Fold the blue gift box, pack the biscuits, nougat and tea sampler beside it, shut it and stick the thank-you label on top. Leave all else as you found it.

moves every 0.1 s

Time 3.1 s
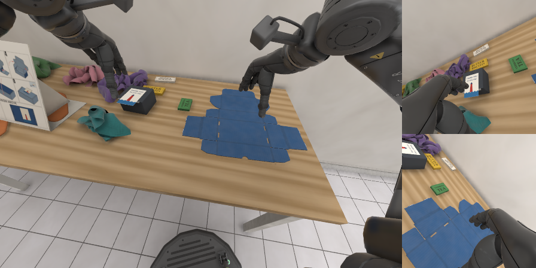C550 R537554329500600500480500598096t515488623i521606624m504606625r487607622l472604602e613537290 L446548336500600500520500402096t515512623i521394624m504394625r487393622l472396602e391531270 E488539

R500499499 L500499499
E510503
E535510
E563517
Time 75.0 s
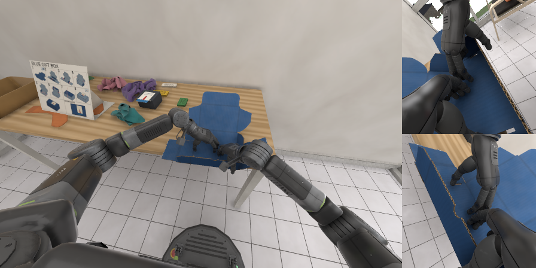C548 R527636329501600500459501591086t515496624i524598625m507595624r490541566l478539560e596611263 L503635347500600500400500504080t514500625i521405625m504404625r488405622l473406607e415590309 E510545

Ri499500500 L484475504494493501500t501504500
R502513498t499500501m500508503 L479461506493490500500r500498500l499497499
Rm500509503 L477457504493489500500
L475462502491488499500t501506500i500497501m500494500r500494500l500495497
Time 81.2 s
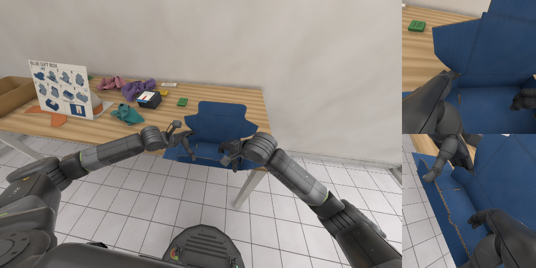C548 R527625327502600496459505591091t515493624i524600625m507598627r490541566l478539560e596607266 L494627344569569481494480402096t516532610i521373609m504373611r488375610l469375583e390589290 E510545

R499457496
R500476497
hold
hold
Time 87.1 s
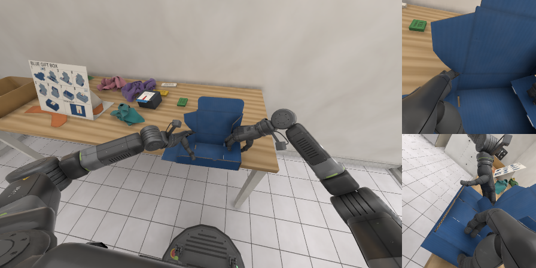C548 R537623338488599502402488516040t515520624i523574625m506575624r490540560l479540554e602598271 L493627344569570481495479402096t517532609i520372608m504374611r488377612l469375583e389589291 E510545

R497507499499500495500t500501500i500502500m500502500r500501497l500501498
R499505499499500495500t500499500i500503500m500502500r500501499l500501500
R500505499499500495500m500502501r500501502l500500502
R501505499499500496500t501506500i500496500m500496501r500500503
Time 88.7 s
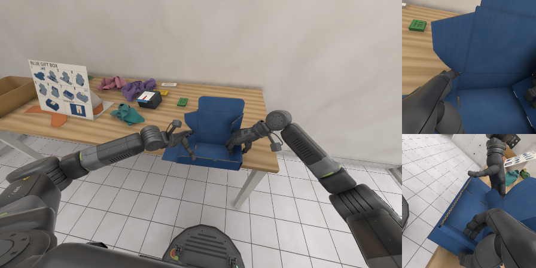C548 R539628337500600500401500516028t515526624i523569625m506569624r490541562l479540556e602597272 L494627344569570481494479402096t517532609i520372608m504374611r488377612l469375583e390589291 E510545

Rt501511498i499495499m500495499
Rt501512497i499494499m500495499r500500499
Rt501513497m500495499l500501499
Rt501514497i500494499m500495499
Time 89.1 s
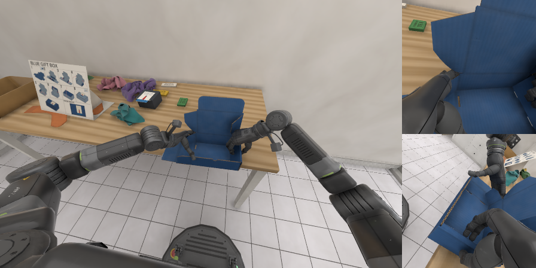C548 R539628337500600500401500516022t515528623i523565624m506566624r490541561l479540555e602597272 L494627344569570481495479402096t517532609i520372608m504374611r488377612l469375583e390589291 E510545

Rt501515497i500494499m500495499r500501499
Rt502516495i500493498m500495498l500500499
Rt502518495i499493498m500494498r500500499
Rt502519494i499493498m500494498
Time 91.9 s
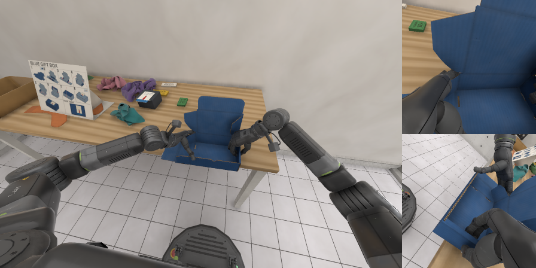C548 R541628336509600499402509515004t515538622i522557623m506557623r490541558l479540553e602596274 L493627344569570481494479402096t516533609i520372608m504374611r488377612l469375583e389588290 E510545

R499497499500500505500r500501498
R500496499501500510500r500501499l500501499
R502496499502500513500t504527487i499488495r500501499
R502496499502500513500
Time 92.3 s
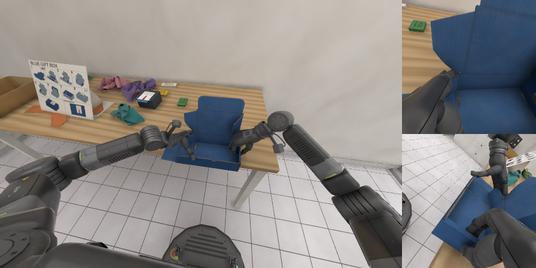C548 R541628336498600500401498515004t515538623i523557624m507557623r490542556l478542551e603598270 L494627344569570481494479402096t515533609i520372608m504374611r488377612l469375583e389588290 E510545

R502496499501500509500 L502500498t500498501i501501501r500499499
R500497499501500505500 L502499499t500501499i501500500m500498498r500497497
R499497500 Lt500503497i501498499m500496497r500493494
Lt499504497r500493494
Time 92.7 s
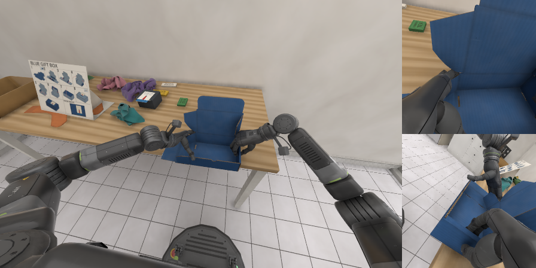C548 R541628336490599501402490515003t516539622i524557624m507557624r490543556l478542551e604599268 L494627344569570481494480402096t516534608i521371607m504372610r488374608l469375583e389589290 E510545

hold
hold
hold
R501502499501500506500t502522490i497488495
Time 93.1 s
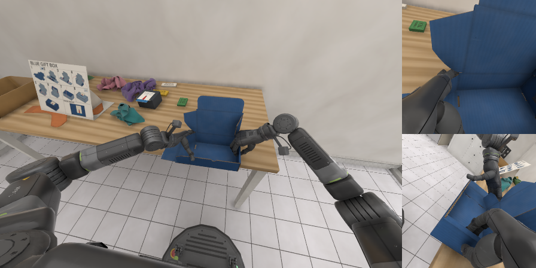C548 R541627336490599501402490515003t516539622i524557624m507557624r490543556l478542551e604599268 L494627344569570482495480402096t515537606i520369606m504370608r487369605l469375583e389589290 E510545

R502506499502500511500t502518492i498490496m499493496
R502507499501500509500t501515494i498492497m499494497
R501507499t501512495i499493497m499495497 Lt500499501i502502502
R500509499t501510497m499494498 L501499499
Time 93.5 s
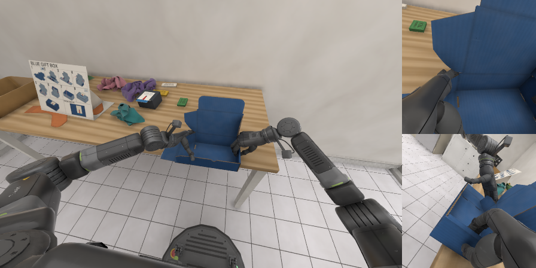C548 R541629336479598503403479515004t515539622i523558625m507558624r490543556l478542551e604602265 L494627344569570482495480402096t515537606i520369606m504370608r487369604l469375583e389589291 E510545

R500511499t501508498m499495498
R500514499t501508498i499493498
R500515499t501509497i499495498m500496498
R501515499i499496499 Li502503502
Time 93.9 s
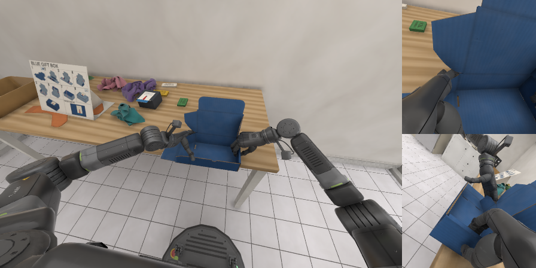C548 R541630336479598505403478515005t515538622i523558624m506558624r490543556l478542551e604602265 L494627344569570482495480402096t516536606i521369607m504370608r487369604l469375583e390589291 E510545

Rt501509497m500497499 Lt499499500
hold
Lt498499500
hold
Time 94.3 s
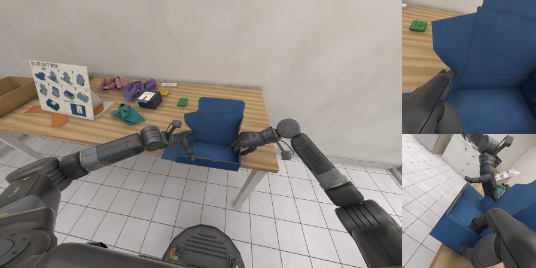C548 R541630337479598505403478514005t516538622i523558625m506558624r490543556l478542551e604602265 L494627344570570482495480402096t516536606i521371607m504370608r487369604l469375583e390589291 E510545

hold
R500508497t500504499i500498499m500498499
R500503495t500499500i500499500m500499500
R499497493i500501500m500501500 Lt499500501
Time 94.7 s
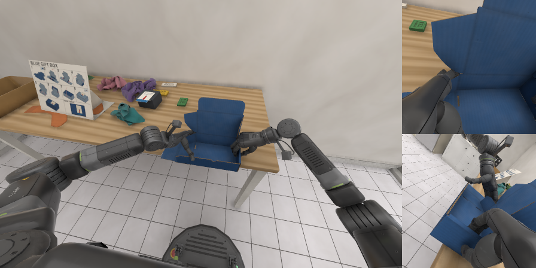C548 R541629335479598504403479515007t515536622i523559625m507558624r490543556l478542551e605602264 L494627344569569481495479402096t515536606i521371608m504370608r487369604l469375583e390589290 E510545

R499493492t501499500i500502500m500502500 Li501501501
R499493495t500499500i500503500m500503500 Li501500500
R499493497t500498500i500503500m500503500
R498486496500503498500t500490501i500508501m500509501r500500503l501498502
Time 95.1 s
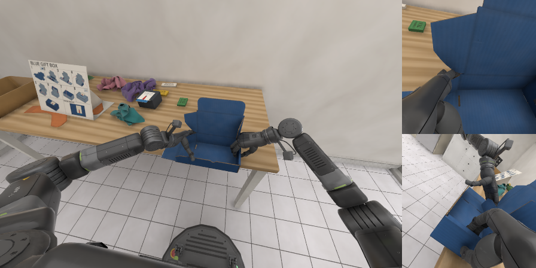C548 R540627333480598503403479515014t515534623i523562625m507562624r490543556l478542551e605602264 L494627344569570481494480402096t514536606i522371608m504370608r487369604l469375583e389589290 E510545

R498476493499507496500t500487501i500508500r500499505l500499503 Li500499499
R497470491499509495500t500492501m500506501r500497506l500498506 Lt501500500
R497471491499510495500t500498501r499498508
R493480493499511497500t500497500i501504500m500504500r499499508l500500503 Li500499500
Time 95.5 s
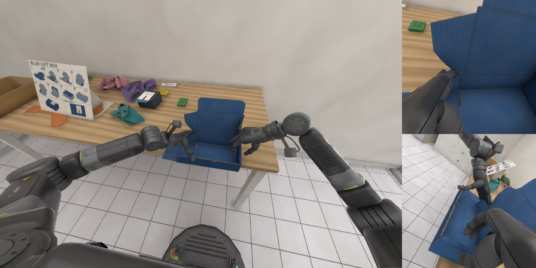C548 R539616330487599504405486528031t515524624i523570625m507570625r490540565l478539557e608598264 L494627344569570481494480402096t515536606i522370607m504370608r488369604l469375583e389589290 E510545

R490489495499513498500t500497500r500500506l501500502
R489495496499514498500t500494500i500505500m500505500r500500502 Li499500500
R489496496499514498500t500497500i500503500m500503500r500500499l501500502
R488496496499514498500t500495500i500505500m500505500r500500498l500500502
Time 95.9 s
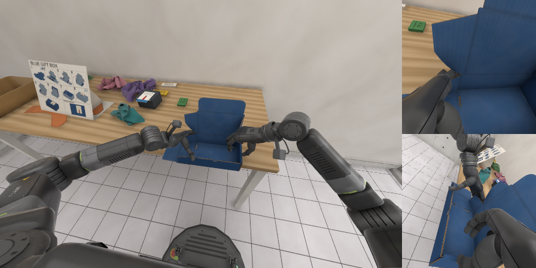C548 R535614329490599504412489547041t515519624i524575625m507575625r490540568l479539559e609598264 L494627344569570481494480402096t515536606i521370607m504370608r488369604l469375583e390589290 E510545

R488496496499514498500t500497500i500503500m500503500
R488496497499514498500t500494500i500505500m500505500r500500498
R488496499499514498500t500497500i500502500m500502500
R489497500499513498500t500494500i500506500m500506500l500500499
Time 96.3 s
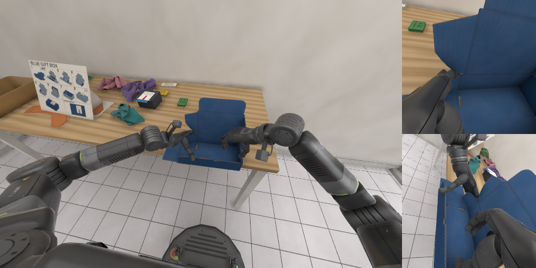C548 R530613329494600504423493564051t515514624i524580625m507580625r490540566l478539560e606599266 L494627344569570481494480402096t515536606i521370607m504370608r488369604l469375583e390589290 E510545

R489497501499513498500t500498500i500502500m500502500 Li501500500
R490498502499512499500t500494500i500506500m500506500
R490499504498511499500t500498500i500502500m500502500
R490499505498511498500t500494500i500506500m500506500
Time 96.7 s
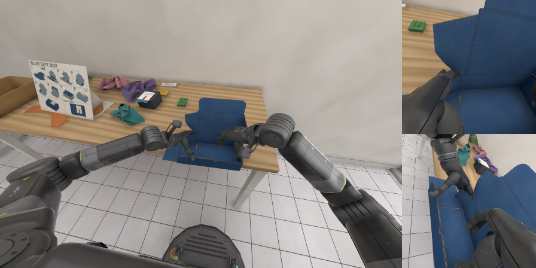C548 R526612330497600502435496576061t515509624i524585625m507585625r490540566l478539559e601600270 L494627344569570481494480402096t515536606i521370607m504370608r488369604l469375583e390589290 E510545

R490499506499511498500t500498500i500502500m500501500
R491500506499511499500t500494500i500506500m500506500
R492502506498511499500t500498500i500501500m500502500
R492505506498510499500t500494500i500506500m500506500 Li500499499
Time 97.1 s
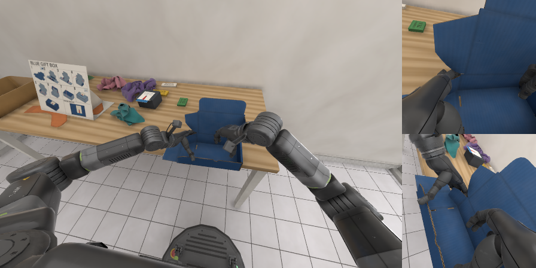C548 R522613333499600500448499585071t515504624i524590625m507590625r490540566l478539559e595601274 L494627344569570481494480402096t515536606i521370607m504370608r488369604l469375583e390589290 E510545

R493511507499508498500t500495500
R496524508500505499500
R499537508e499511490
R501542507
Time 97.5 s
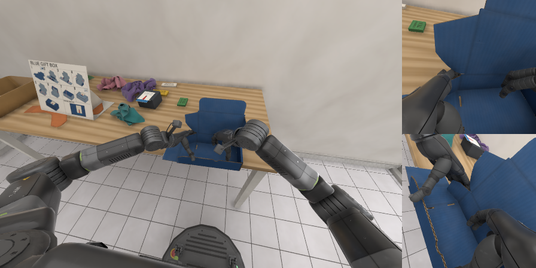C548 R521625337500600499453501588080t515499624i524594625m507594625r490540566l478539559e592604274 L494627344569570481494480402096t515536606i521370606m504370608r488369604l469375583e390589290 E510545

R502539506
R502529504
R501519502 Li500501501
R501513502
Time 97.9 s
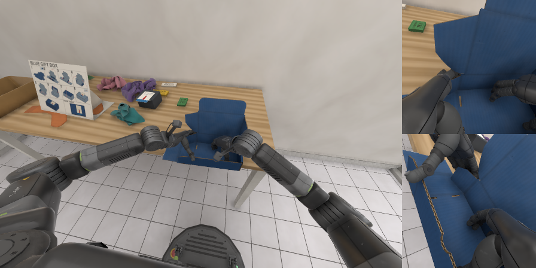C548 R521636339500600500453500588079t515499624i524594625m507593625r490540566l478539559e592608270 L494627344569570481494480402096t515536606i521370607m504370608r488369604l469375583e390589290 E510545

R501512501
R502511499m500503501
R502511499m499504501
Rm499505501
Rt501502501
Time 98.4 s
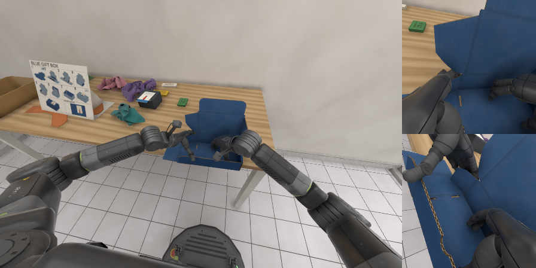C548 R521636340500600501453499588080t515497624i524594625m506591624r490540566l478539559e592608271 L494627344569570482494480402096t515536606i521371607m504370608r488369604l469375583e390589291 E510545

Rt501503501m500507501
R503512498 L496499501500501500500
R502513498t501504501m500508502 L486498502500502500500
R502514498m499509502 L478499502501503500500
L475500500503504499500
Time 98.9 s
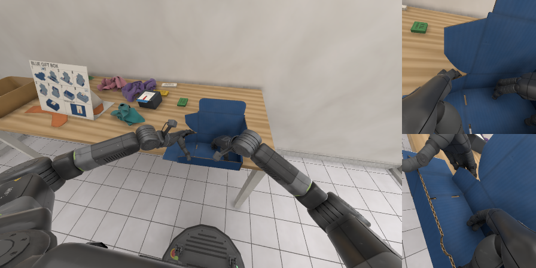C548 R521636340500600501453499588080t514498624i524594625m506591625r490540566l478539559e591608271 L489627345569570480492481402096t515536606i521371607m504370608r488369604l469375583e386586289 E510545

Rm500510501 L478505495506504498500
Rt502504500m500511501 L483509488510504496500
L489509489510504496500t500498502r500504503l501503504
Rm500512501 L495506499507502497500t500494504i500503502m500502501r500506505l502505506
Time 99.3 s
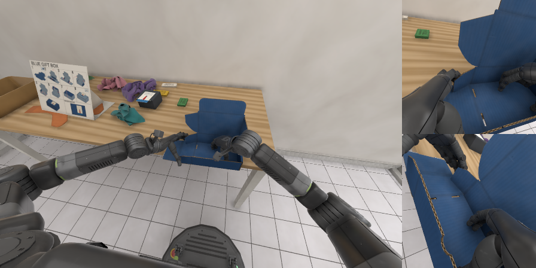C548 R521636340500600501453499588079t514498624i524594625m506592625r490540566l478539559e592608271 L481629341571569485485493401096t515536607i521370607m504370608r488370605l469375584e379583281 E510545

Rt502504501m500512501 L499502507503501498500t500495503
Rt502504501m500512501 L500501510502500499500t500496502i500503502r500503503
Rm500513501 L500501511502500499500t500497502i500502502m500501501l500501501
Rt502505501 L500501509502500499500i500502501m500501501r500501501
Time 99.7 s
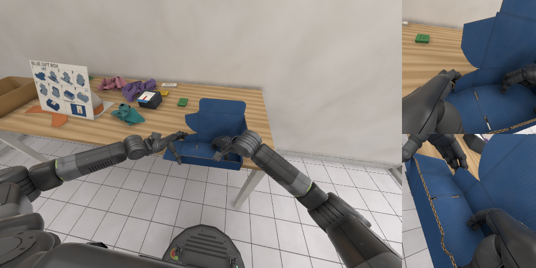C548 R521636340500600501453499588080t514499624i524594625m506592625r490540566l478539559e592608271 L480630344572568487484498401096t516531610i521374610m504372609r488375610l471380589e379583281 E510545

Rm500513501 L499500508t500499501r500501501l500501501
L499499506t499499501i500501501m500501501r500502501l501501501
Rm500513500 L499498505m500501501
Rt503505501 L499498504m500501501r500501501l500501501
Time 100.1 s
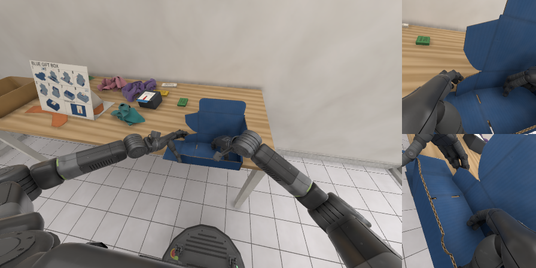C548 R521636340500600501453499588081t514499624i524594625m506595625r490540566l478539559e592608271 L480630346573567488484499401096t515529612i521375611m504373611r488377611l471381590e379583282 E510545

L499498504t500499501i500501501m500501501r500501501l500501501
L500499504m500501501
Rm500507500 L501499503t500498501i500501501m500501501r500501501
Rt503506501m500506501 Li500501501m500501501r500501501l500501501
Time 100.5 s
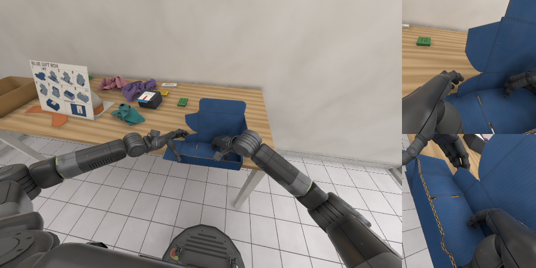C548 R521636340500600501453499588083t515499624i524594625m506599625r490540566l478539559e592608271 L479629347573567488484499401096t515529612i521376612m504374612r488378612l471382591e379582282 E510545

Rt501505501i500498501m500501501 L501499502t500498502i500501501
Rt501509501i500496501m500496501r500501498l501500498 Lm500501500
Rt501513501i499494501m500494500r500500497 L501500502i500501500m500501500r500501500
Rt501517501i499494500m500492500r500500497l501500497 Lt500498501i500502501m500502501r500502501l500501501
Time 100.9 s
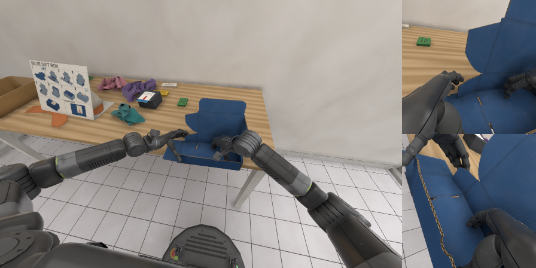C548 R521636340500600501453499588082t515498624i524592626m506598625r490540564l479539558e592608271 L479629347573567488484499401096t515527614i521377613m504376612r488379613l471383592e379582282 E510545

Rr500500497 Lt500498501i500502501l501502502
Rt501517501r500500497l501500498 Lt500497502i500502502m500502502r500502502
Rt501514501i500497501m500495501r500500497l501500498 Li500502502m500502502r500502502l500502502
Rt501511501i500498501m500497501l500500498 Lt500497502
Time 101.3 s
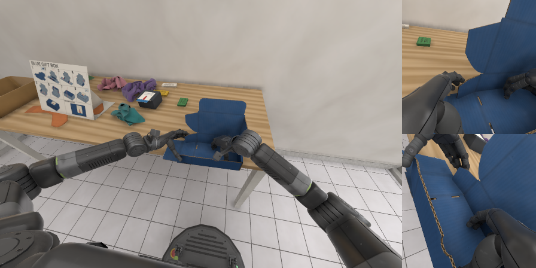C548 R521636340500600501453499588081t514498624i523591626m506596625r490540560l479539555e592608271 L480629347573567488484499401096t515525616i521380615m504378614r488381615l472385594e379582282 E510545

Rt501509501i500499500m500498501r500501497l500500498 Lt500497501i500502501m500502501r500502501l500502502
Rt501508501r500501498l500501498 Lt500497501i500502501m500502501
Rt501509501r500501499 Lt500497501i500502501m500502501r499502501
Rr500502500l500501499 Lm500502501l500501501
Rt501507501i500501500m500499501l500501500 Lt500498501i500502501m500501501r500502501
Rt501506501m500500501r500501501l500500501 Lt500497501i500502501m500501501l500502501
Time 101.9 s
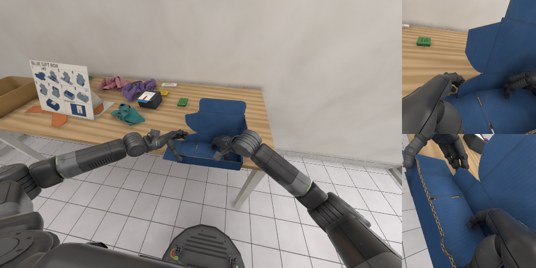C548 R521636340500600501453499588081t514498624i523591626m506596625r490542558l478541552e592608271 L480629347573567488484499401096t515521617i521383617m504381617r487385617l472388597e380582282 E510545

Rt501505501i500502500r500499502l500499502 Lt500496502i500502502m500502502r500501501
Rt501504501r500499503l501499503 Lt500496502i500502502r500501501l500501501
Rr500499503 Lt500495502i500503501m500503501r500502501l500501501
Rt501507501i500499500m500499501 Lt500493503i500504502m500503502r500502501l500502502
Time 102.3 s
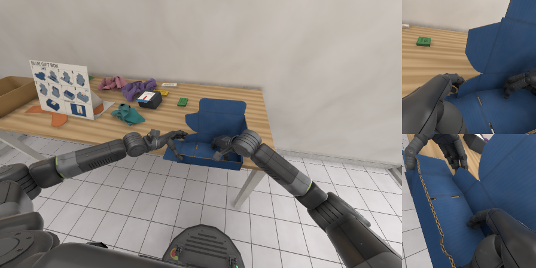C548 R521636340500600501453499588082t514498624i523593626m506596625r490541562l479540555e592608271 L480629347573567488484499401096t515517619i521387619m504384618r488387618l472390598e380582282 E510545

Rt501510501i500497501m500498501r500500499 Lt500493503i500504502m500503502r500502501
Rt501512501m500497501r500500497l500500498 Lt500493503i500504502
Ri500497500 Lt500492502i500504502m500503501r500502501l500502501
Rt501514501i500496500m500496501r500500497l500500498 L502501502t500490502i500505502m500504501r500502502l500502501
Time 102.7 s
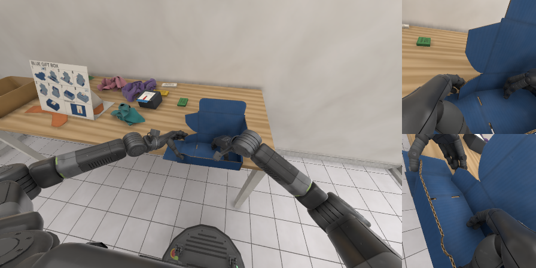C548 R521636340500600501453499588081t514498624i523592626m506596625r491541559l479540554e592608271 L480629347573567488484499401096t515510622i521391621m504388620r488389619l472392600e380582282 E510545

Rt501516501i500495500m500495500l500501498 L503501502t500491502i500505502m500504502r500503502l500502501
Rt501514501i500497500r499501498 L503500502t499492502i500506502m500503502l500501501
Rt501513501m500496500l500501498 L504500502t499492502i500506502m500503501r500502501l500501501
Rt501511501i500498500m500498501 L506500501t499491502i500506502m500503501r500502501l500502502
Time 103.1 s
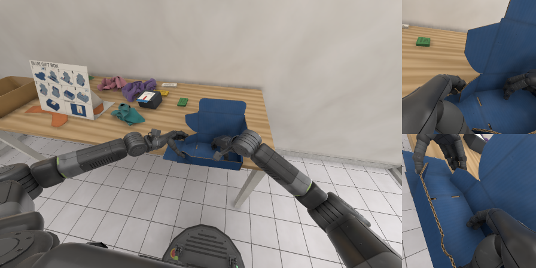C548 R521636340500600501453499588080t514498624i523591626m506595625r490541557l478541551e592608271 L480629347573567488484499401094t515503624i520396623m504392622r488392621l472394601e380582282 E510545

Rt501508501i500499500m500499501r500501499 L507500501t500489502i500508503m500508503r500503501l500503502
Rt501507501i500501500m500500501r500501501l500500501 L508500500t500487503i500509504r500506500l500505503
Rt501505501r500500502l501499502 L508501500t501485502i501512504m500515502r500507500l500505503
Rm500501501r500499503l501499503 L508501500t500489500i501513501m500510500r500510500l500508504
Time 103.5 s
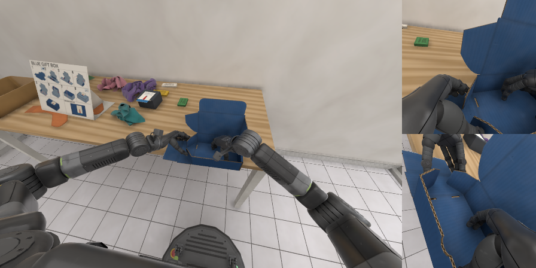C548 R521636340500600501453499588080t514498624i523591626m506595625r490542558l479541553e592608271 L483629347573567488485499401069t515490627i520406627m504405625r488399621l472400605e381584283 E510545

Rt501504500i500502500r500499504l501499503 L514501499t500499499i501507500m500505500r500510500l500508504
Rl500499503 L522501497t500507499i500500499m500499500r500508500l500506503
Rr500500503 L529500495t501503499i500501499m500502500r500507500l501506502
Rt501504501l500500502 L534500495t502499499i501502499r500505500
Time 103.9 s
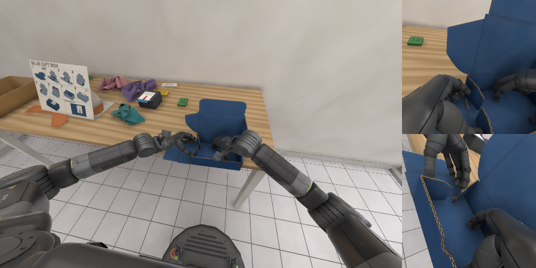C548 R521636340500600501453499588081t514498624i523591626m506595625r490541562l478539556e592608271 L491629345573568488485499401067t513492625i520411626m504408625r488410621l472409609e385589285 E510545

Rt501503501 L530500496t502496500m500503500l500503501
Rr500500501 Lt502492500i501505500m500506500r500505500l500504501
Rl501500501 L496500502t502491499i500507500m500507500r500502500l500502500e496494500
R503514498r500499501 L476500507t502490499i500508500m500506500e483480496
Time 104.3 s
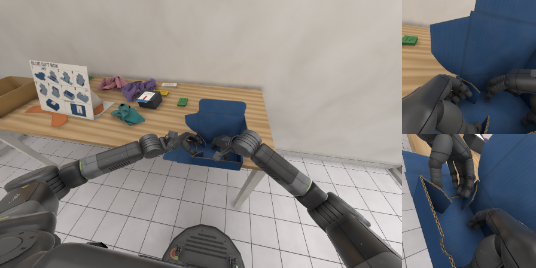C548 R521636340500600501453499588081t514497624i523593626m506595625r490541563l479540558e591608271 L494629345573567488484499401048t515481624i521420626m504415625r488415621l473413609e388593286 E510545

L460499509t501493499m500504500
Rr500500501 L452497507501501500500t500498500l500499500
Ri500501500r500500501l500500501 L459495502503506501500t499509501i500498500m500502500r500505500l500505500
L473495499505512503500t499515501i500492500m500496500r500499500l500500501e486466498
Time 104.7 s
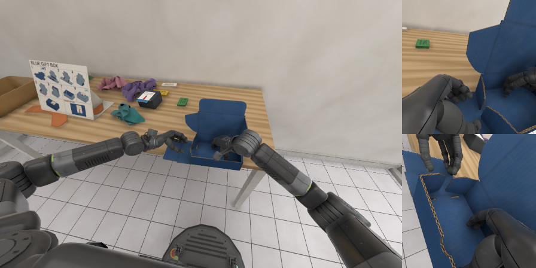C548 R521636340500600501453499588082t514497624i523593626m506595625r490540565l479540558e592608271 L477627346572568486479502402047t515482625i521421626m504419625r488417621l473415609e379579282 E510545

L486496499506512504500m500496500r500498500e493477502
L496497500504507503500
Rt501504501i500499500m500501501 L500500500
Rr500500499l500500499
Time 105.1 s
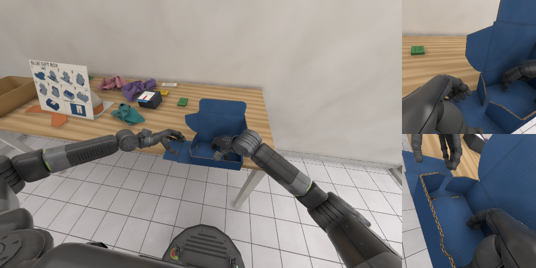C548 R521636340500600501453499588082t514497624i523593626m506595625r490540565l479540559e592608271 L474626346568572483470506405062t515492625i521414626m504415625r488414621l472412610e377573282 E510545

Rt501505501
R501500501500500500500r500500498
Rl500500499
hold
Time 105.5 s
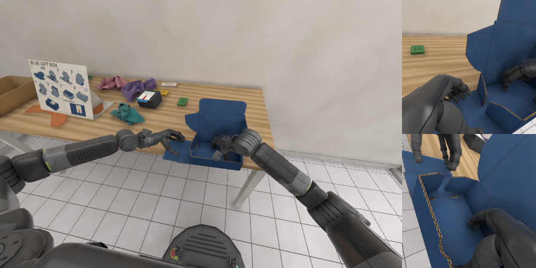C549 R520635340500600501453499588079t515500625i523593626m506595625r490540563l478540557e591608270 L474627346568571483470505405062t515492625i521414626m504415625r488414621l472412610e376573282 E510545

hold
hold
R503509497t500504500i500499500m500499500l501500499 L498498498503504500500
R504515496499500500500t500505500i500498500m500498500r500501498l501501498 L495497496505508501500
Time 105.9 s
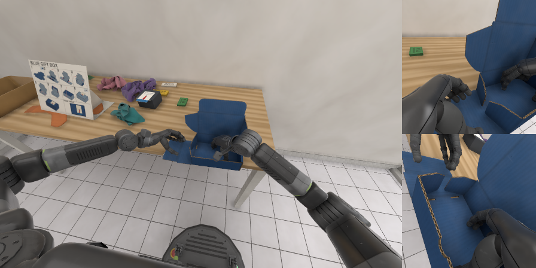C548 R521636340500600501453499588078t515500625i523592626m506595625r490540563l479540557e592608270 L473626345567572482467508406062t515492625i521414626m504415625r488414621l472412610e376573282 E510545

R504516496 L490495494508515504500e497505492
Rt500503500i500501500m500499500r500501498 L488492492511522506500e497507491
R503516497t500501500 L486490490513526507500
Rr500500501l500499501 L487490488515527507500
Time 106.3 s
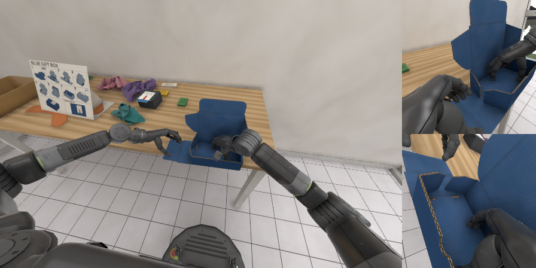C548 R521636340500600501453499588078t515501624i523591626m506596625r490541561l479540555e592608271 L467623342554580476439518422062t515492625i521414626m504415625r488414621l472412610e375575279 E510545

Rt500500501 L487492485518523503500
Rr500499502l500499502 L488494483521518496500
Ri500502500 L489497480524514491500
Rr500500502 L491499478525512488500
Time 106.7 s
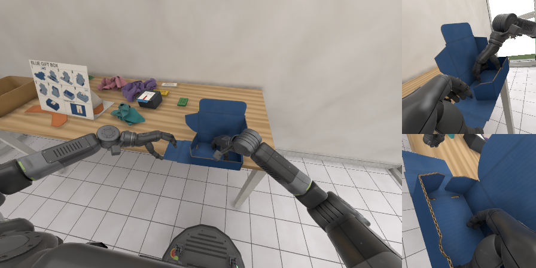C548 R521636340500600500453500588078t515501625i523592626m506596625r490540563l479539557e592608271 L462621334555583488425542449062t515492625i521414626m504415625r488414621l472412610e372574272 E510545

Rl500500501 L492501477525510486500
Rt500499500 L493502477526510485500
L494503477526510485500
Rt500500499 L494503479525509486500e503527473
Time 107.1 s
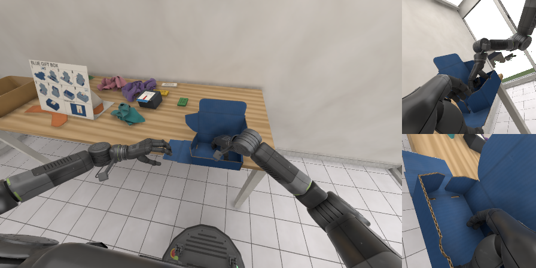C548 R521636340500600500453500588078t515501625i523593626m506596625r490541564l479539558e592608271 L459621325571570508432571480062t515492625i521414626m504415625r488414621l472412610e369577261 E510545

L495502486517506490500e505526478
Le503513490
Rt500500501
Rt500499501
